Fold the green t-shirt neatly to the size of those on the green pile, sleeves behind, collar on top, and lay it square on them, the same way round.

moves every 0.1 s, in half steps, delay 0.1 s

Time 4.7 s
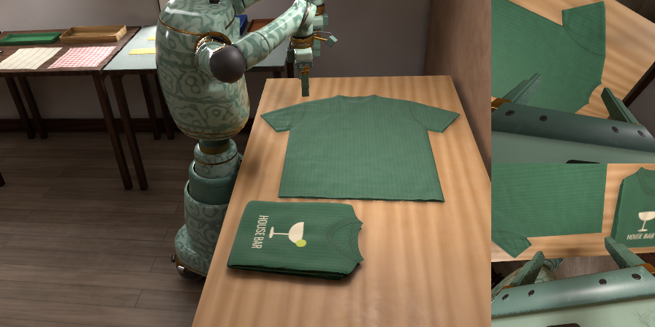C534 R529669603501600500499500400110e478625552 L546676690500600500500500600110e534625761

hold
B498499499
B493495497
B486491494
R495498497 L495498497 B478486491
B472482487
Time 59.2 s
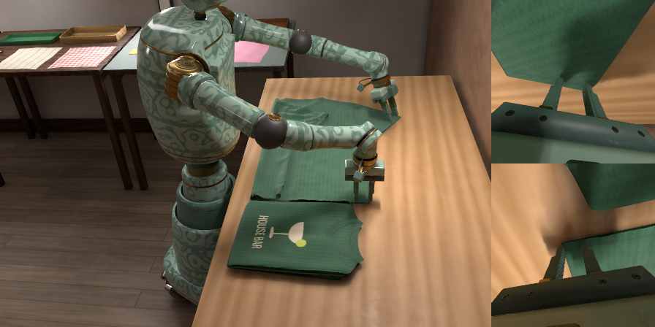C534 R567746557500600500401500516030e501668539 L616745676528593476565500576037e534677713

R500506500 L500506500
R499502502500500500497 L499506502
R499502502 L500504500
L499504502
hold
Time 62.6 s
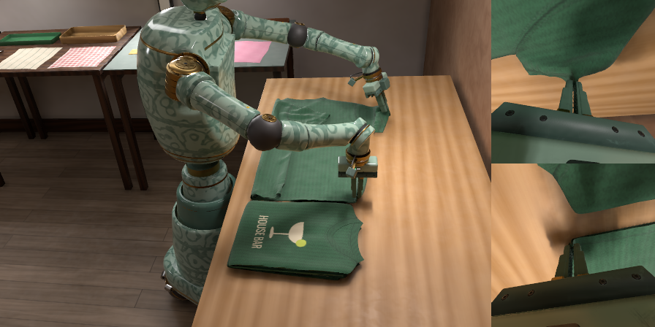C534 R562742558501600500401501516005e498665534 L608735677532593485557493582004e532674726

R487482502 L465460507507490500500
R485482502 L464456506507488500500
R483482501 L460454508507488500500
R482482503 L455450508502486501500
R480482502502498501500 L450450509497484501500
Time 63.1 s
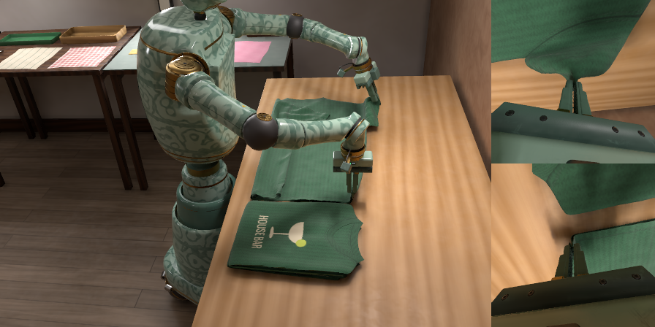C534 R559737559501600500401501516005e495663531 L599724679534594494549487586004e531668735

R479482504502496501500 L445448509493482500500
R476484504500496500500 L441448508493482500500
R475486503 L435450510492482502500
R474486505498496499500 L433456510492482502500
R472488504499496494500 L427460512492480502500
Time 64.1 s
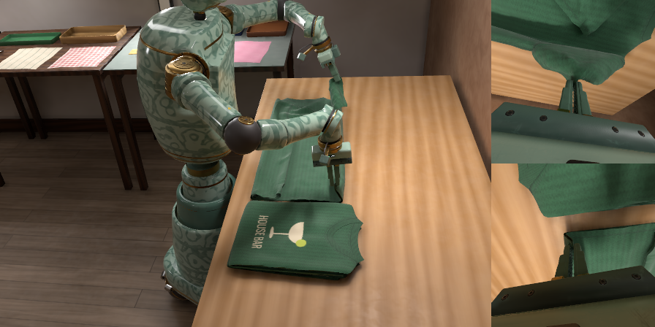C534 R546732561510599498401510508005e484659521 L564705685538592494514501599004e521657756

R483514504496494483500 L441548508491476504500
R486516503495492485500 L445556509492478502500
R487516502497494486500 L451556507492480502500
R487512502498496487500 L455550508492482502500
R489510503498496487500 L458542507492482502500
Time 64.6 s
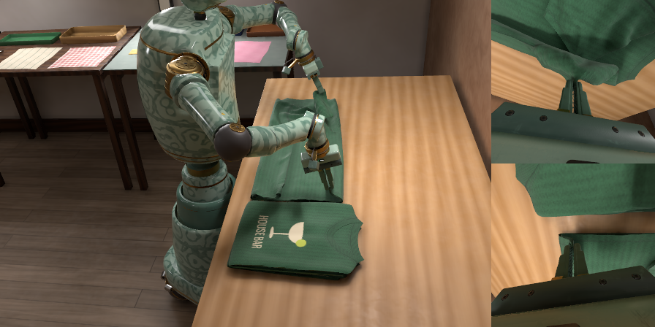C534 R542735561524597496403524502005e478661518 L550718687537593494494509599004e516662761

R490510501497498486500 L461538506493484503500
R493510500498498487500 L465534504494486501500
R492510502497498489500 L469530504494488501500
R493506500496498491500 L472528504496490502500
R493506503498498492500 L474526505497490501500
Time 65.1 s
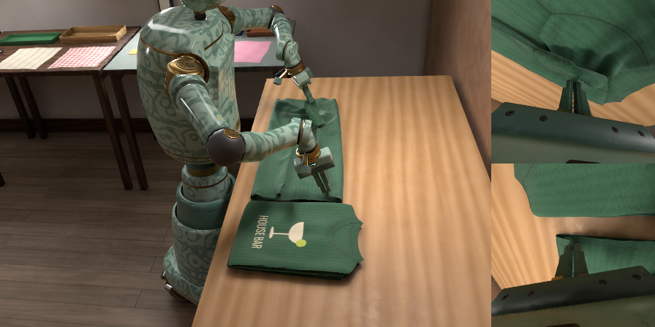C534 R540738562535593494406535499005e473664516 L540728689537593494480514597004e511668763

R494506501500500493500e493498496 L476524504496490500500
R494506501500500493500e493498496 L479520504496492500500
R497504501498498492500e489510498 L483518504497492501500
R497504501e485518498 L485516502497492501500
R496504500499500494500e484520499 L487516502497494501500
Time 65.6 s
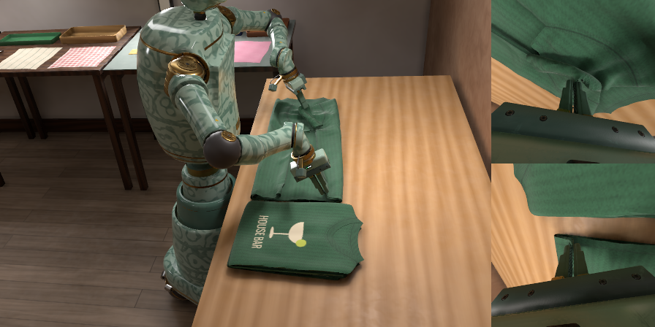C534 R539740562541591493409541497005e471665515 L536733689537593494473517595004e509670764

R497504498499500494500e485516498 L487514502497494501500
R498502499499500494500e487516499 L487512502497494501500
R499502502499500494500e488516500 L490512501
L493508500500498500500
L497502501500498500500
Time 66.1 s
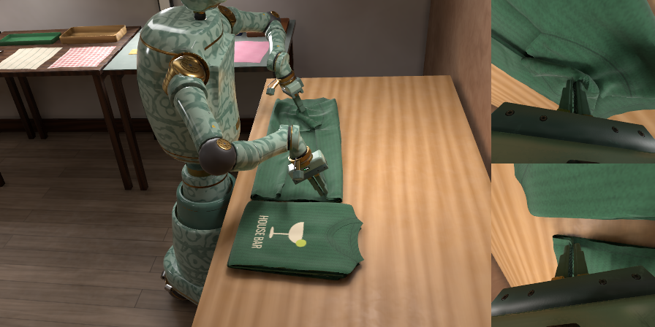C534 R538741562545589492410544497005e467669515 L533737690537593494469519593004e507673764

hold
hold
hold
R496498500500498500500
R492498502499496502500
R487496502498494503500
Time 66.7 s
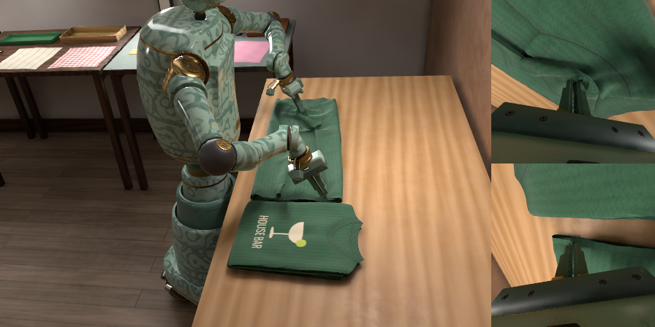C534 R538741562545589493411545496005e467669515 L533737690537593494468519593004e507673764

R485496502497492505500
R482496503497490505500
R479498504496490507500
R477500503496490507500
R476500504497490505500
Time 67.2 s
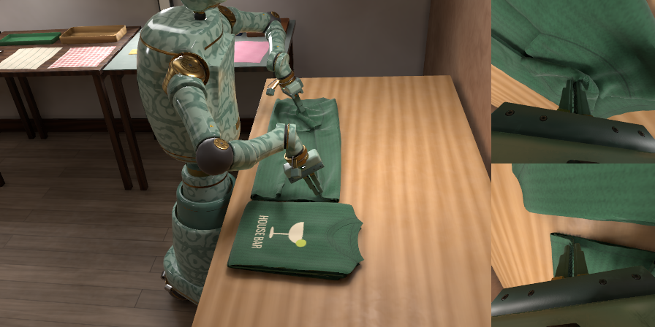C534 R534740563541591493409540488005e465668514 L533737690537593494468519593004e507673764

R476502504497490505500
R479504504495490504500
R483504501496492502500
R487504502498494503500
R490504501499496502500
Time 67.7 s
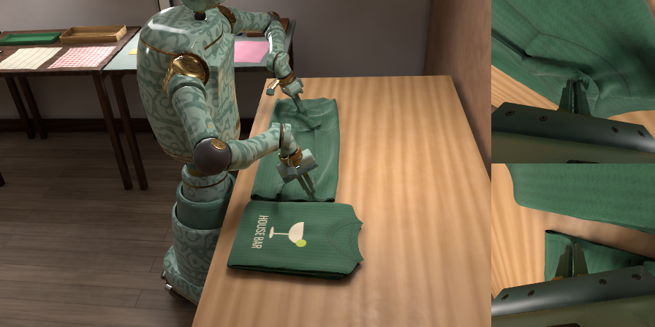C534 R529741564538592494409536479005e464668514 L533737690537593494468519593004e507673764

R492504502499496502500
hold
hold
hold
hold
R498500499500500500506 L497504501499500502511
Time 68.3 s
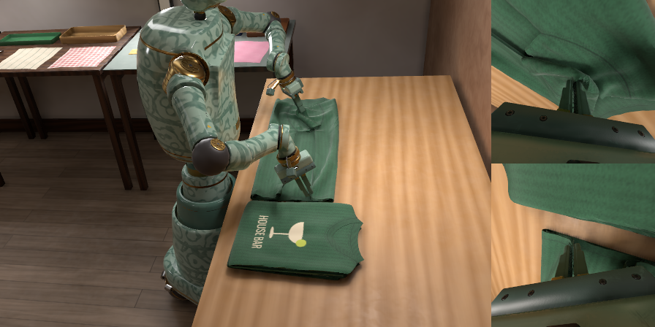C534 R527742564537593494409535477005e463668514 L533737690537593494468519593004e507673764

R497502501500500500517 L494506501501500503526
R496502500 L494506501
R494498501 L496502500501500503505
R492494502500500504500 L498496499500498504500
R489490503502500508500 L500490500500496507505
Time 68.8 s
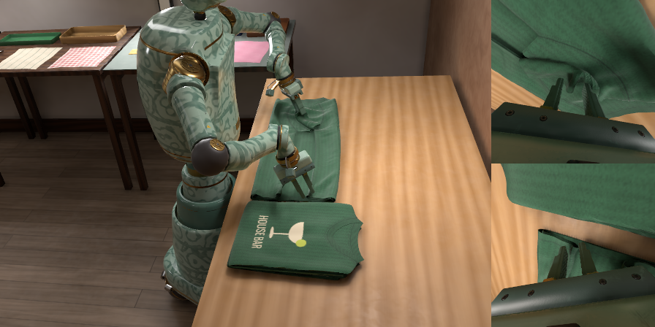C534 R526742564537593494409534477022e463668514 L532738690535594494468518593035e507673764

R489486503503500511500 L502486501501496510500
R487482502501500510503 L502484501501496510505
R490480501501500510500 L504482500499496509500
R493480500502500513500 L504482500499494509505
R497480501501500514500 L508484498500494512500
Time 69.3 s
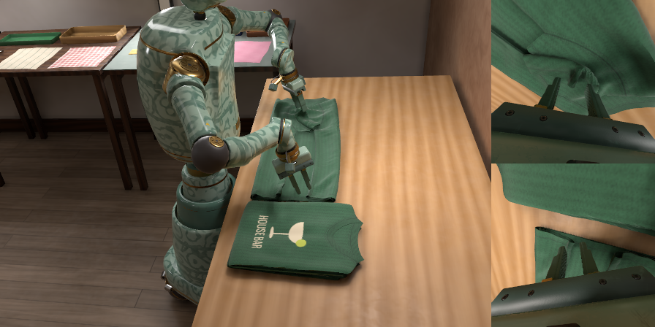C534 R523737564527596496406525477025e464665513 L533734690527596496462515591050e510670763

R498482503502500515500 L512486496500494512505
R501484506502500515500 L518488494500492512500e520486486
R503484507502500515500 L523490493501492510505e524486484
R506484509502500515500 L530492490501492510500
R508484510502500515500 L532492489501492510500
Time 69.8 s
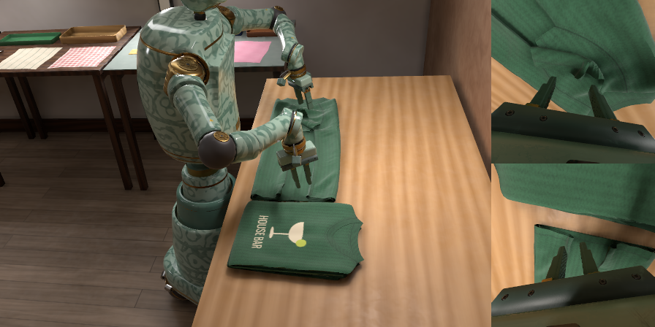C534 R524733566513599498403512478025e469663515 L538731688517599497455510589060e515667760

R506490506 L520494494500496507500
hold
L498498499
hold
hold
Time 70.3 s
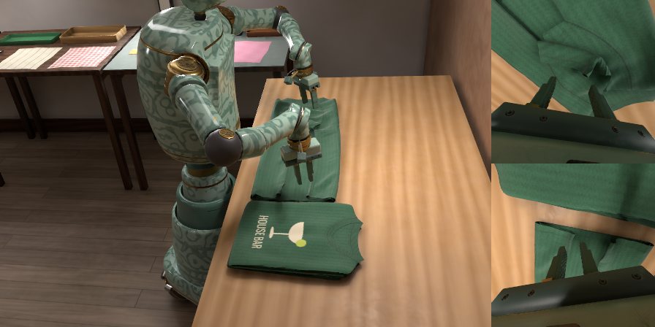C534 R525732567509600498403508478025e472663515 L541730687514599498453508588060e517666758

hold
L500500500
hold
hold
L500500500
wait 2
R508500502501486503505 L503502499
R515504507500470504510 L506502499501500503500
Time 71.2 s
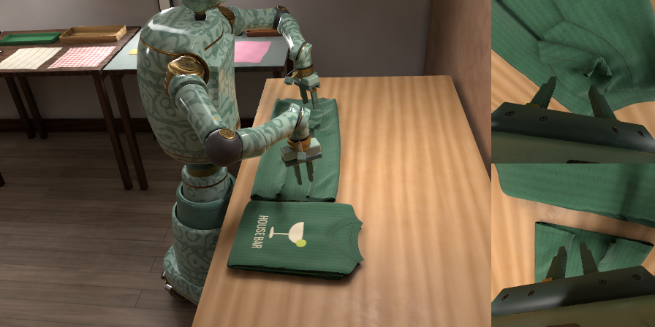C534 R525732567509600498403508478025e472663515 L541730687514599498453509588060e517666758

R516506508500464504500 L508504498501502506500
R517506506501464503505 L511506497501502506500
R516508505499466502500 L512508496503504507500
R515510507498466503505 L512508496503504507500
R513510506500466504500 L512512496505504508500
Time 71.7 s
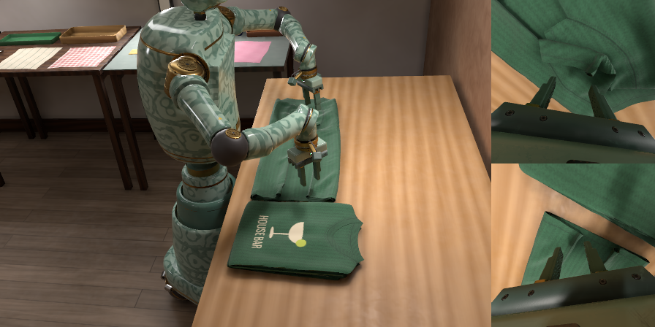C534 R530734568505600500415505448045e477665518 L544732686509600499454505589060e519667755

R513510506500466504505 L509514496504504509500
R511512505499466502500 L504518498501504510500
R511512505499464502505 L500520500498502511500
R511512505500464504500 L500520500496500510500
R510512504500466504500 L500520500495500509500
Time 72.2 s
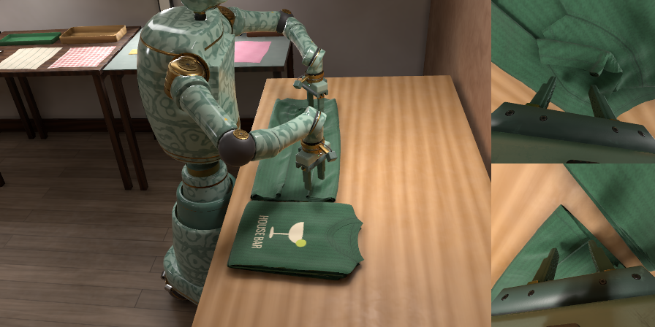C534 R533737569502600500433502426055e480667520 L545736686501600500457500590060e521669752

R509514505499468502500 L498522499495500509500
R507516504500468500503 L498520499496500507500
R507518504500466500500e509504508 L498516499496500507500
R507518504501466498500 L500514500497500505500
R507518504501468498500 L502512501498500503500
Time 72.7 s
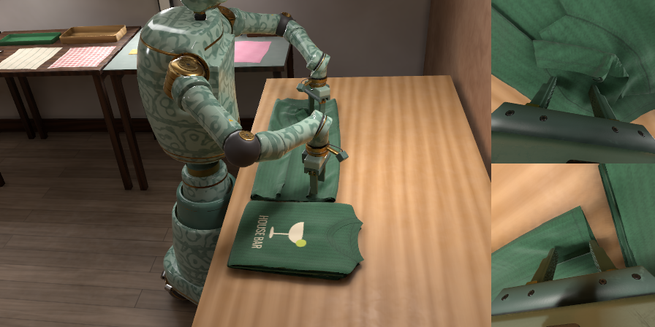C534 R535741571499600500459500409058e483669523 L545742685493600496457500590060e520672752

R502520504500470500500 L497510501498500503500
R498514503498480499500 L492504498
R492504502498492499503 L485500493
R486498501500500500500 L480498490
R483500501 L477500491501500498500
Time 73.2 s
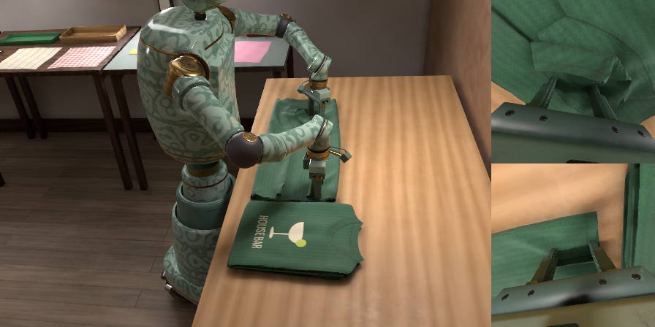C534 R535745571500600500480500402061e483671524 L543744684491599495457500590060e520673752

R483500504500502500497 L476500490
R482500503 L474498489
R479498504500500500500 L471498487
R476500504 L467500485
R475500503 L466500484
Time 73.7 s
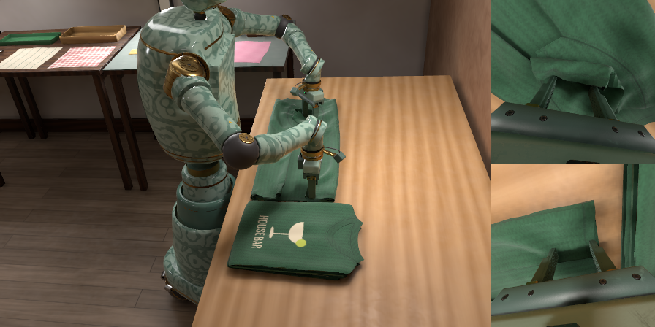C534 R530745572500600500479500402058e481671522 L537744681492600496457500590060e520674751

R474500505 L464498482501500498500
R472500504500500500503 L462498481
R472500504 L464498482
R472498504 L464500485501500498500
R474498505500500500497 L466500486
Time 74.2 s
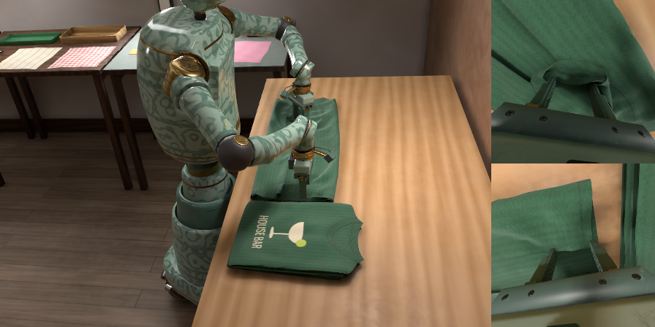C534 R524745573500600500479500402061e478671521 L528744677493600496457500590060e521675749

R475500503 L469500486
R476500504 L475498487
R481496505 L477496491500502500500
R483492504 L483494494501504498500
R483484504 L485486493501506498500
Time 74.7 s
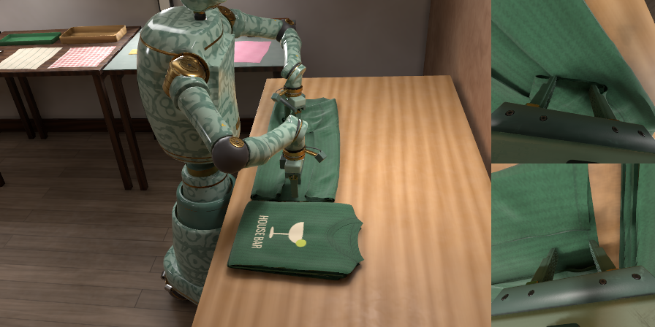C534 R518745574500600500479500402058e475671519 L521743674494600497457500590060e522676747

R485476505500500500503 L488478493500506500500
R489470507 L489474495
R490468508 L492472498500504500500
R491470506 L494472499500506500500
R494472506 L495474497
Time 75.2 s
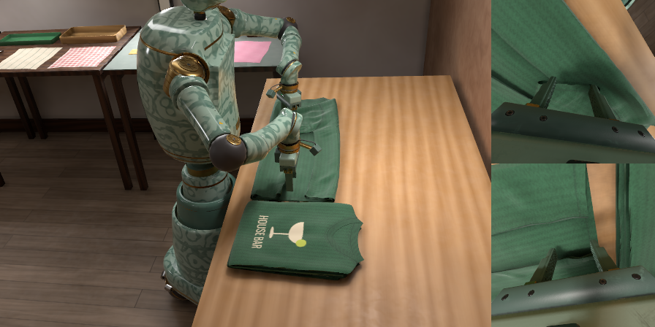C534 R514739576501600500479500402061e474668518 L518738672494600497461500592060e523674746

R495476504 L497478498502502501500
R497478505 L498480499500502500500
R497480505 L497482501500504500500
R497482505 L497484501
hold
